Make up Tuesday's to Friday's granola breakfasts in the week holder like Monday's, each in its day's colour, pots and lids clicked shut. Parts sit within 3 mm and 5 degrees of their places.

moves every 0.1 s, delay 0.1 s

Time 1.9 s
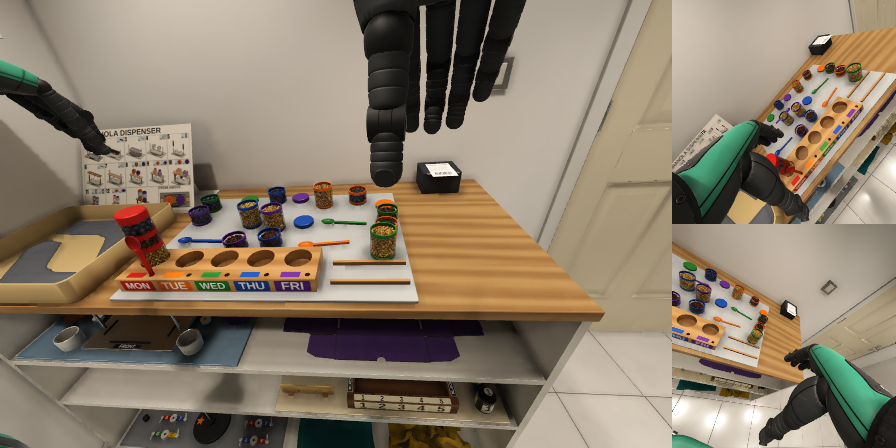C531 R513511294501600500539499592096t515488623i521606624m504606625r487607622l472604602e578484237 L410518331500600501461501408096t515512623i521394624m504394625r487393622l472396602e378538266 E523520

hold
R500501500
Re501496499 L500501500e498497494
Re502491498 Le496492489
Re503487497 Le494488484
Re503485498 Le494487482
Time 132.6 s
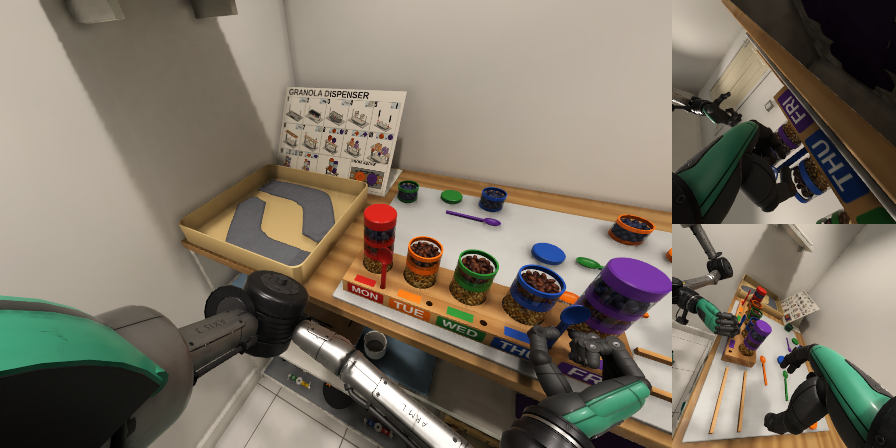C538 R638557275484597519438475575069t515505624i524589625m506589626r490540566l479540559e619536184 L573586298522486597402502522002t517467607i518443608m507457574r490460566l479461559e471583306 E529531

Lt500496500i501505500
hold
Lt500500498i500502498
Lt500500498m500500498r500500499l500500499
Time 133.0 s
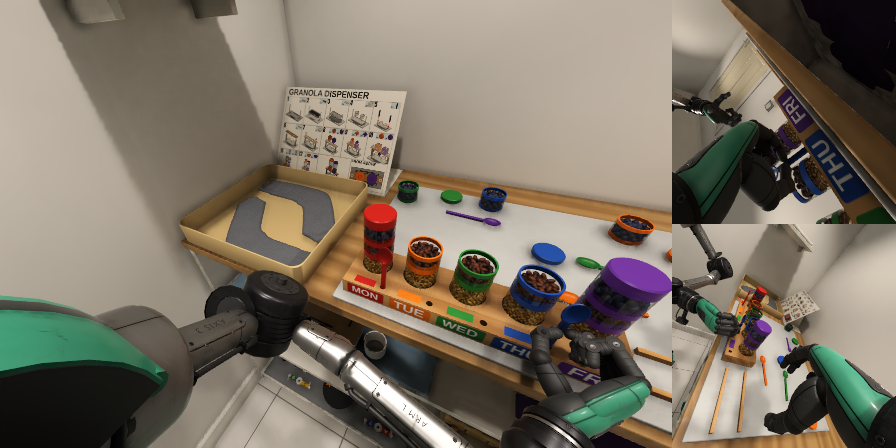C538 R638557275484597519438475575069t515505624i524589625m506589626r490540566l479540559e619536184 L573586298522486597402502522000t518465608i519447609m507457574r490460566l479461559e471583306 E529531

Lr500500498l500499498
Lm500500497
hold
Lr499499499l500500499
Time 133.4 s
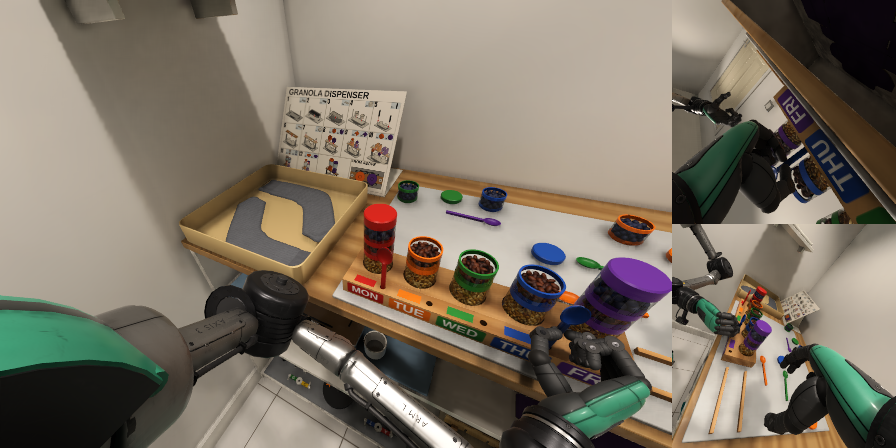C538 R638557275484597519438475575069t515505624i524589625m506589626r490540566l479540559e619536184 L573586298522486597402502522000t518466606i519447608m507457572r491460564l479460557e471583306 E529531

Li500501500r500500499
Lt500501500i500501500m500500501r500500501l500500501
Li500499500l500500501
Lt500502500i500498500r500500501
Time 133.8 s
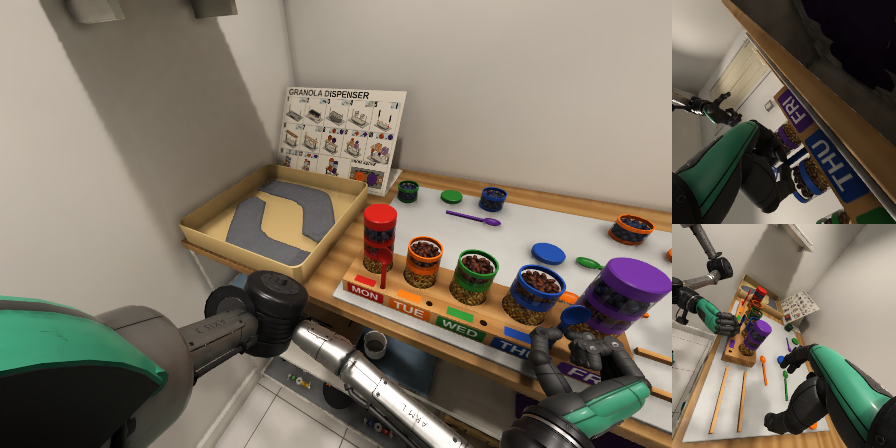C538 R638557275484597519438475575069t515505624i524589625m506589626r490540566l479540559e619536184 L573586298522486597402502522000t518466606i519447608m507457572r490460564l479460558e471583306 E529531

Lt500503500i500497500
Lt500507501i499489500m500500501r500500501l500500501
Lt499509501i498487500m500500502
Lt499506500
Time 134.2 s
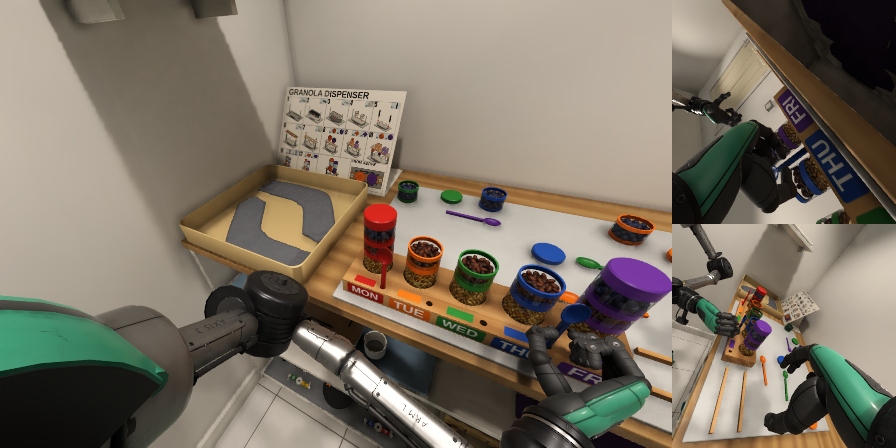C538 R638557275484597519438475575069t515505624i524589625m506589626r490540566l479540559e619536184 L573586298522486597402502522012t517473607i518437608m507457573r490460565l478460558e471583306 E529531

Lt500501500r500500501
Ll501501501
Lt500499500
hold
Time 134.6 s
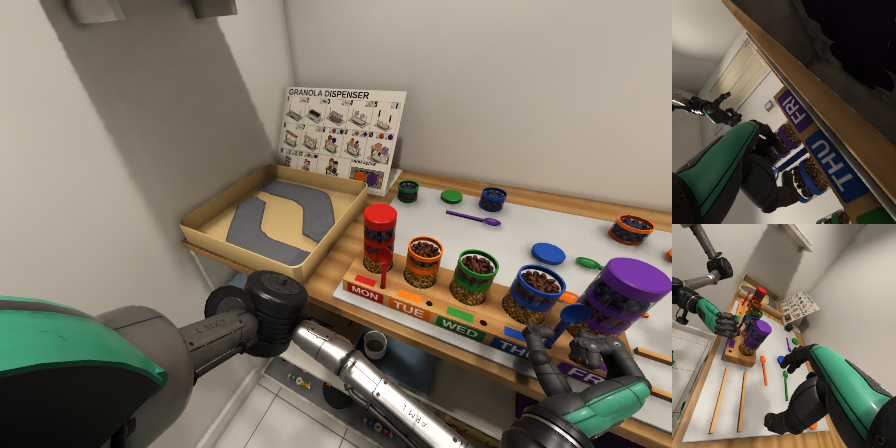C538 R638557275484597519438475575069t515505624i524589625m506589626r490540566l479540559e619536184 L573586298522486597402502522015t517475607i517432608m507457574r490460566l479461559e471583306 E529531

hold
hold
Lt501495500i501505500
hold
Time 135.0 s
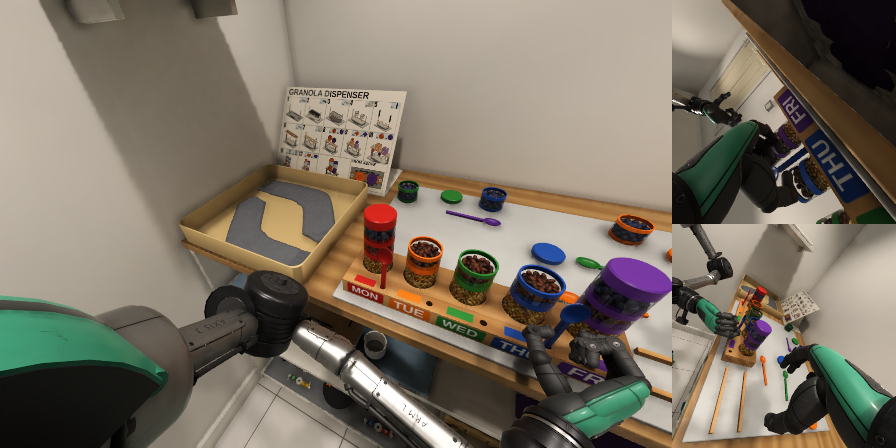C538 R638557275484597519438475575069t515505624i524589625m506589626r490540566l479540559e619536184 L573586298522486597402502522015t517475607i517432608m507457574r490460566l479461560e471583306 E529531

Li500505500
Li501505500
Lt500498500i501505500
Li501505500
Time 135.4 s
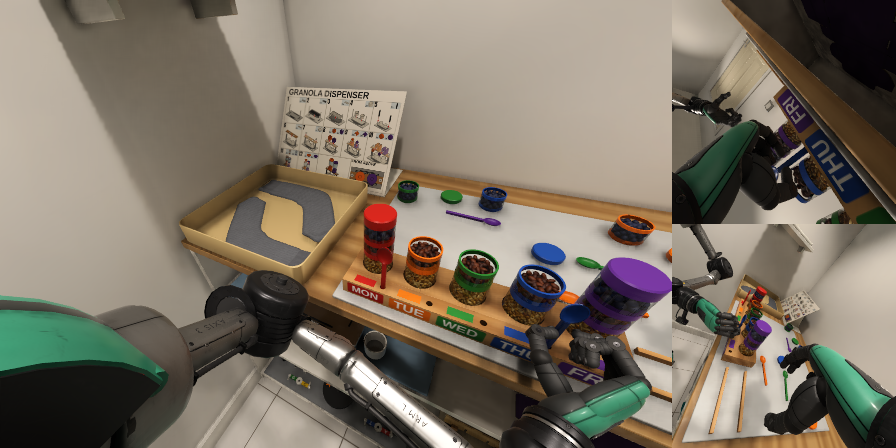C538 R638557275484597519438475575069t515505624i524589625m506589626r490540566l479540559e619536184 L573586298522486597402502522007t518470607i518439608m507457574r490460566l479461560e471583306 E529531

Lt499497500i500505500
Lt499496500i500505500
Li501505500
Lt500496499i500505499
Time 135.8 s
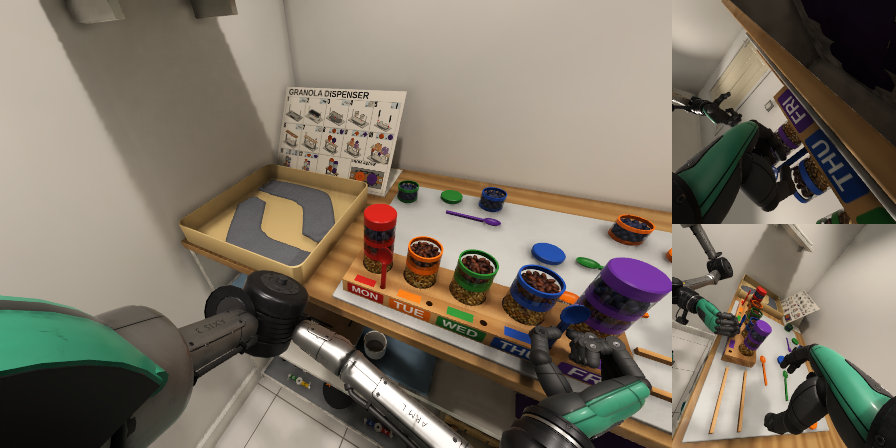C538 R638557275484597519438475575069t515505624i524589625m506589626r490540566l479540559e619536184 L573586298522486597402502522000t517465607i519446608m507457574r490460566l479461560e471583306 E529531

Li500503499
Lt501500498
Lm500500498r500500498l500500498
hold
